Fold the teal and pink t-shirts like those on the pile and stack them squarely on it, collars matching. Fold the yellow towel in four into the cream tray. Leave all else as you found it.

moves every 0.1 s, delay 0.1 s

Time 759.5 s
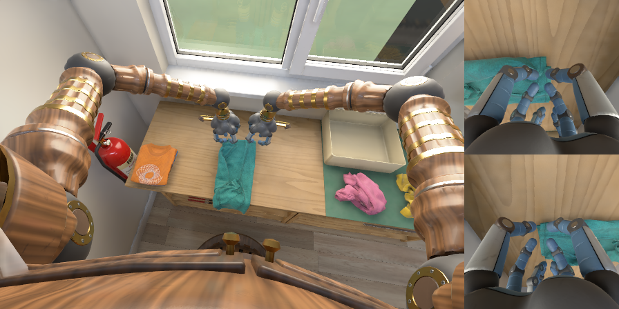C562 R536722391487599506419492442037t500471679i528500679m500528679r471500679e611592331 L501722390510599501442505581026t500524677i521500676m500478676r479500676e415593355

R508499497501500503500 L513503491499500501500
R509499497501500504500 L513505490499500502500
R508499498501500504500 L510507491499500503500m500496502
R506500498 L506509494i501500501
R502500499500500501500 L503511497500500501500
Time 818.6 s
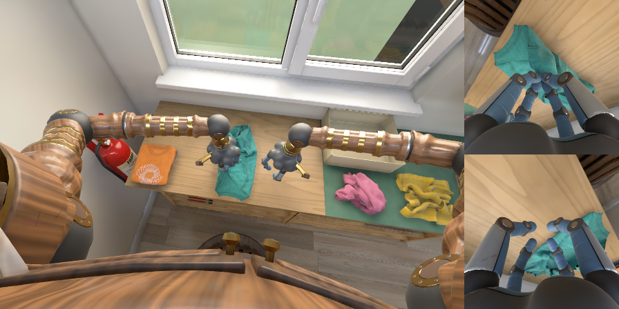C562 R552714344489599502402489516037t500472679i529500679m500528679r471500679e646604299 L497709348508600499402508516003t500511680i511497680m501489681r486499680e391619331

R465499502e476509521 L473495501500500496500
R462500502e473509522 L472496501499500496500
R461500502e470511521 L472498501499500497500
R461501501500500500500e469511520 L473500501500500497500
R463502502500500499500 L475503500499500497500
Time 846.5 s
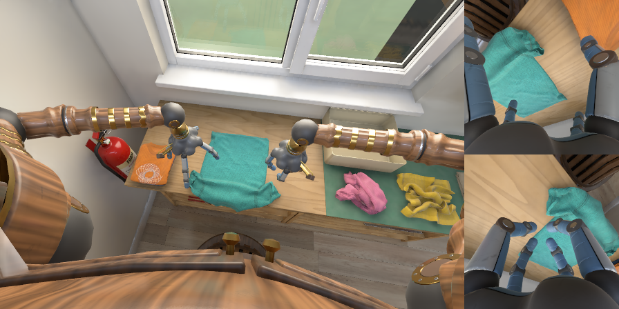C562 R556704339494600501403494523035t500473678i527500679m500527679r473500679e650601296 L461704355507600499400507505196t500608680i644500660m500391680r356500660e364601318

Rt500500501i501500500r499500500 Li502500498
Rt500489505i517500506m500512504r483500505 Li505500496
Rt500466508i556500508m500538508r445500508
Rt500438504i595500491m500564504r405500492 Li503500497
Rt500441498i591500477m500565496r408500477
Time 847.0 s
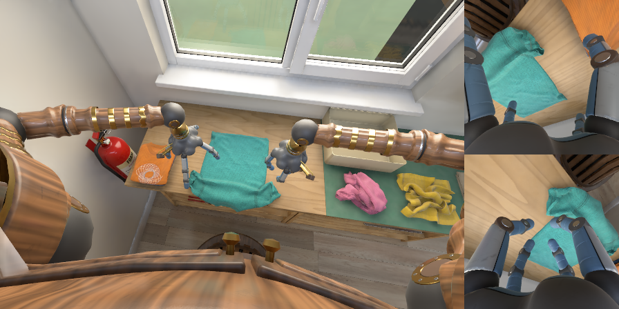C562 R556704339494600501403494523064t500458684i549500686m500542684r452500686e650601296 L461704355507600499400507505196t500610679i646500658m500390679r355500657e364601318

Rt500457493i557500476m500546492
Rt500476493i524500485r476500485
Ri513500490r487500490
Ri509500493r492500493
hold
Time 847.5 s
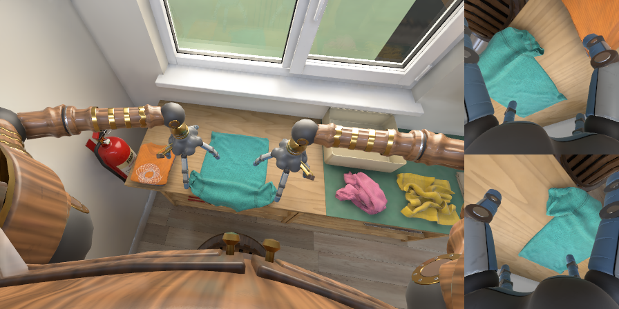C562 R556704339494600501403494523195t500390679i641500662m500609680r359500662e650601296 L461704355507600499400507505196t500610679i646500657m500390679r354500657e364601318

Rt500512500m500496499 L501499500t500495500m500505500
R500500502t500515500m500490499 L502499502t500489500m500510500
R499500505t500512500m500489500 L503500504500501501500t500488500m500512500
R498500507t500507500m500489500 L503500507t500490500m500511500
R498500509t500505500m500488500 L504499509t500494500m500511500
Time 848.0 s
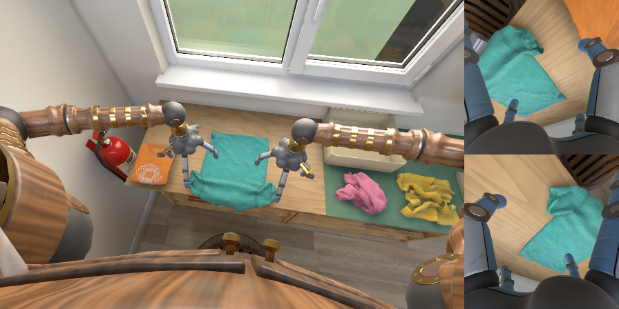C562 R556704341494600501403494523177t500403679i646500658m500599679r359500662e650601297 L461704356506600499400506506180t500600679i646500657m500401679r354500657e366601319

R498499511t500504500m500489500r495500495 L505499509501501500500t500495500m500511500
R498499511500499499500t500505500m500488500 L505499510t500495500m500511500
R498499511t500507500m500488500 L505499510t500493500m500511500
R498500512t500508500m500488500e493497510 L505500510500501501500t500492500m500512500
R498500512t500508500m500488500 L506500511t500492500m500512500
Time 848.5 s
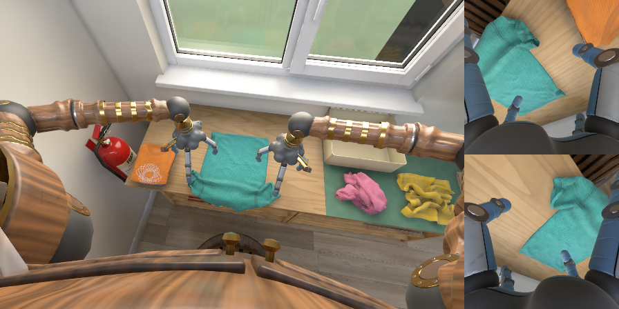C562 R555704347495600500403495522150t500412679i646500658m500581679r359500662e647601301 L464704362506600499400506507152t500589679i646500657m500418679r354500657e369601323

R499499512t500508500m500488500 L506499511t500492500m500512500
R498499511501499500500t500508500m500488500 L505499510t500492500m500512500
R498500511501499499500t500508500m500488500 L505499510501501500500t500492500m500512500
R498500511t500508500m500488500 L505499510501501501500t500492500m500512500
R498500512t500509500m500488500 L505499510t500491500m500512500
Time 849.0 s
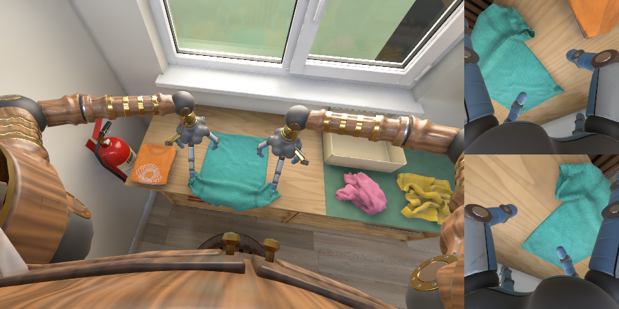C562 R554704354495600500402495521118t500425679i646500658m500563679r359500662e643600305 L466704368505600499400505509120t500576679i646500657m500436679r354500657e373601327

R498499512500499500500t500512500m500488500 L506499511t500489500m500512500
R499499512t500512500m500488500 L505500511500501500500t500488500m500513500
R498499512500500499500t500512500m500488500 L505500510t500488500m500513500
R498500511t500512500m500487500 L505499510501501501500t500488500m500513500e511497511
R498500511t500512500m500487500 L505499510t500487500m500513500
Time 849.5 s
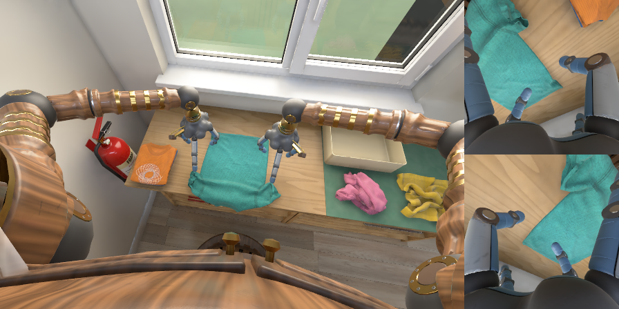C562 R553704361496600500402496520082t500443679i646500658m500545679r359500662e639600309 L469704375504600499401504510084t500558679i646500657m500455679r354500657e378601331

R498500512501499500500t500513500m500487500 L506499511t500487500m500513500
R498499511t500513500m500488500e491497510 L506499510500501500500t500487500m500512500
R498499511t500513500m500494500 L505499510t500487499m500507499
R498499512500499499500t500513500m500495499 L505499510501501501500t500487499m500505499
R498499512t500507500m500496499 L505500511t500488500
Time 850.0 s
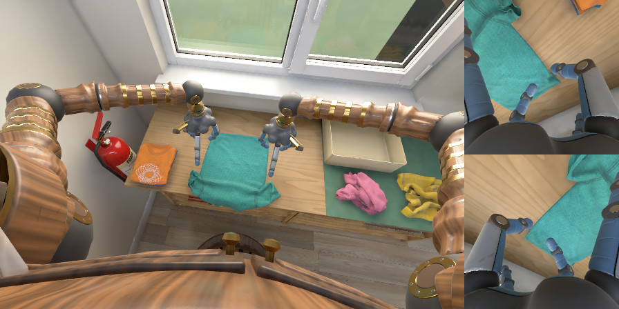C562 R551704369497600500402497519041t500466679i646500658m500527679r359500662e634599314 L472704382503600499401503512042t500535679i646500657m500473679r354500657e383600336

R499499511t500507496i498500502m500486493r496500497 L505500511t500497499i498500502m500509497r500500501
R499500511t500504500i500500499m500499500r495500495 L506499510t500499500i500500501m500501500
R498500512t500505498i499500500m500495498r496500496 L505499510500501501500t500499500m500501500r500500501
R498499512501499499500t500511495i497500503m500487493r502500502 L505499510t500490496i498500502m500510494r503500503
R498499511t500500501i504500497m500505502r498500498 L505499510501501500500t500498500i500500499m500497501r500500499
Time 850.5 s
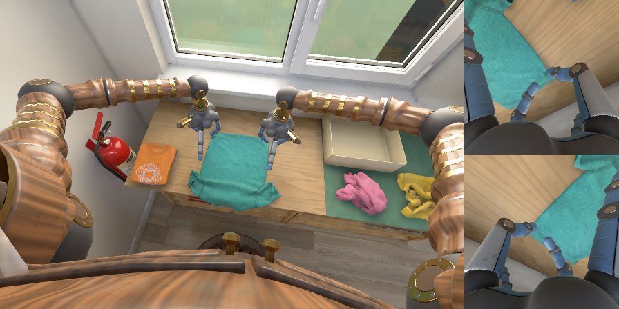C562 R550704376498600500402498518022t500476677i641500662m500518676r356500659e630599317 L475704388501600499401501513029t500527678i645500658m500478678r354500658e389600340

R498500511i505500496 L505499510t500498499i500500499m500502499r501500500e512498508
R498500511500500500500i504500496r498500498 L506499510t500504503i502500498m500493504r498500498
R498499512i502500498r497500497 L506499511500501501500t500501502i503500497r498500499
R498499512500500499500r497500497 L506500510i503500497
R498499512r495500496 L505500511i503500497
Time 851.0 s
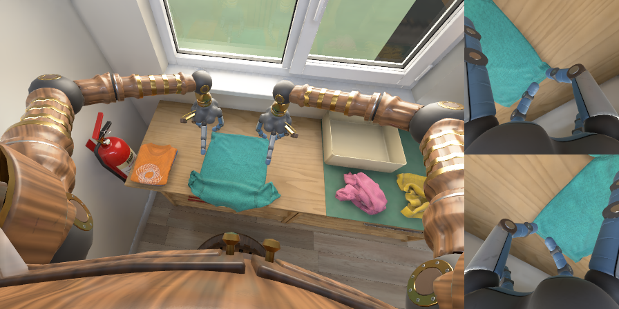C562 R549705383499600500402499518029t500475679i646500658m500524679r358500661e625599321 L478705395500600499401501515029t500525679i641500662m500477679r353500657e394599343

R498500511501499499500r497500497 L505499510501501500500i503500497m500499500
R499500511r495500496e489498508 L505499509i503500497
R498499510r495500496 L504499509501500501500i503500497
R498499508 L504499508i503500497
R499499506500500500500r498500498 L504499506
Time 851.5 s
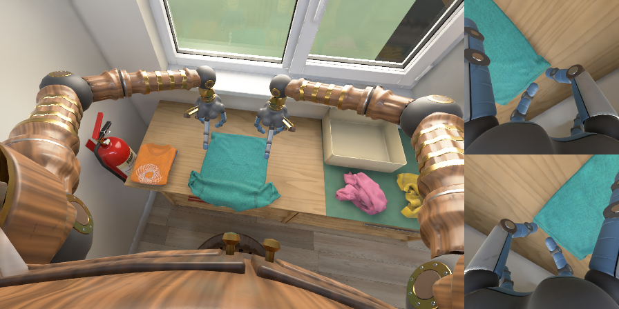C562 R548705389500600500401500517030t500475679i646500658m500525679r356500660e621598323 L480705400500600500401500515030t500525679i638500664m500476679r354500657e398599345

R500499504 L502499503500501500500i505500496
R500499501 L501499501i506500495
Li506500495
Li505500496
Li505500496
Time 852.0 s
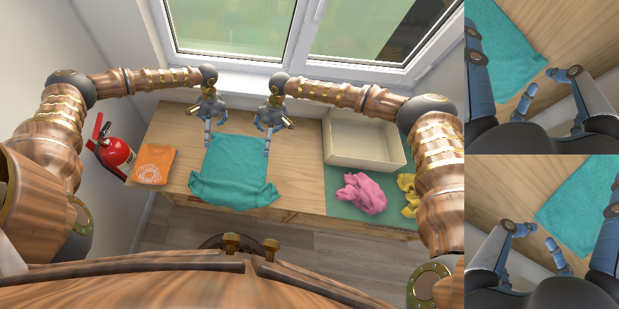C562 R547705391500600500401500517030t500475679i646500658m500525679r354500658e620598324 L481705402500600500401500516030t500525679i640500663m500476679r354500657e400599346

Li505500496
hold
R500503499e496504503 L500503499e504502503
R500510499e496511503 L500510499e504510503
R501518499e496520502 L501518499e504520501
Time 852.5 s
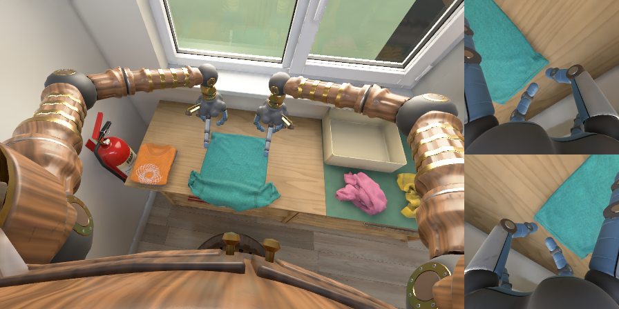C562 R547705391500600500401500517030t500475679i646500658m500525679r354500658e619598325 L481705403500600500401500516030t500525679i646500658m500476679r354500657e400599347

R501523499e496524501 L501523498e505525501
R501525499e495526501 L500525498e505525501
R500522499e496524501 L500522499e504523501
R500520498e496523501 L501519499e504522501
R500517498e497521501 L501517499e504520501
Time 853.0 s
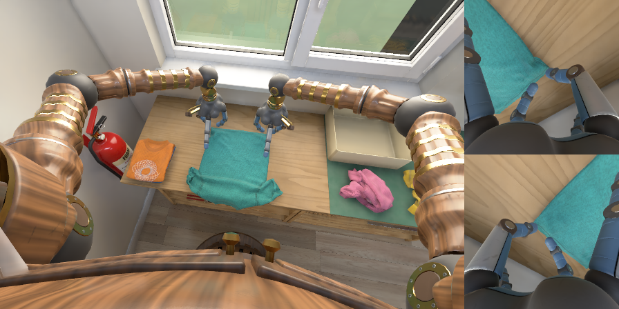C562 R548706392500600500401500517030t500475679i646500658m500525679r354500658e619600324 L481707402500600500401500516030t500525679i646500658m500476679r354500657e400601346

R500512499e498517502 L500512498e502517502
Re498509502 Le502509503
R501499499 L500499499
hold
hold
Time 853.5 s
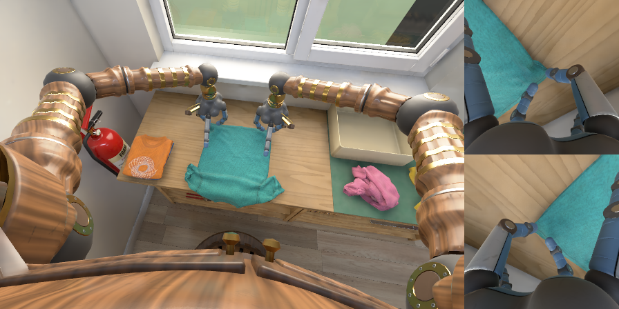C562 R548704392500600500401500517030t500475679i646500658m500525679r354500658e620598324 L481704402500600500401500516030t500525679i646500658m500476679r354500657e400598346

hold
R500505500500499500500 L501505498
R500510500 L502510497
R500512499 L502512498
R500511499 L501511499
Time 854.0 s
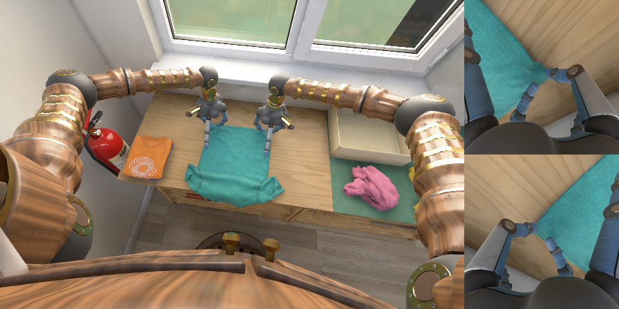C562 R548707392500600500401500516030t500475679i646500658m500525679r354500658e619599325 L481707402500600500401500516030t500525679i646500658m500476679r354500657e400600346

R500511499 L501510498
R500510499 L500510498
R500506499 L500506499
hold
L500501499
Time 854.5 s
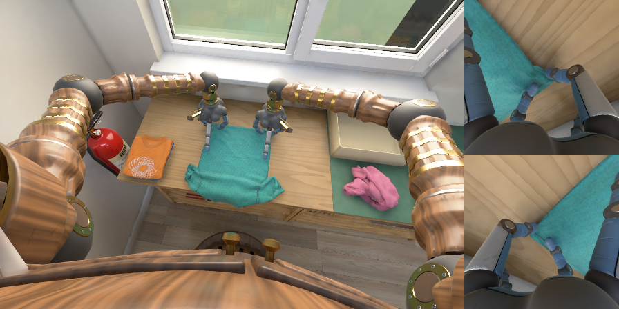C562 R547712392500600500401500516029t500475679i646500658m500524678r354500658e617603324 L482712402500600500401500516029t500525679i646500658m500476678r354500657e402603346

Lm500498501
Rt500503500m500499501 Lt500496500m500501501
R500502499t500505500m500496501 L501501499t500494500m500503501
R499502499t500505500 L502501498t500494500m500504501
R498502499t500505500m499496501 L503502498t500494500m500504501
R498502499t500505500m499496501 L503502499t500494500m500504501
